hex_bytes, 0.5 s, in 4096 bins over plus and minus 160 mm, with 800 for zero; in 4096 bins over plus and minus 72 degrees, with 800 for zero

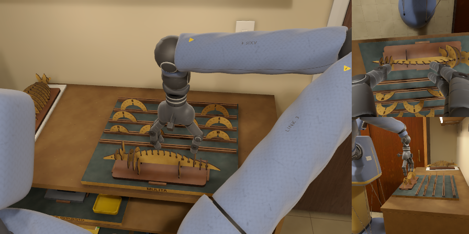R -28 759 753, -4 100 -1, -96 -3 27, 94, tips 0 -59 177, 15 57 178, -15 58 179. Base. Camera 905, -2 65 76, 100 4 0

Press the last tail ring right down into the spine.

7F57FF8868207EA8035F3800800800800800800800800800800800800
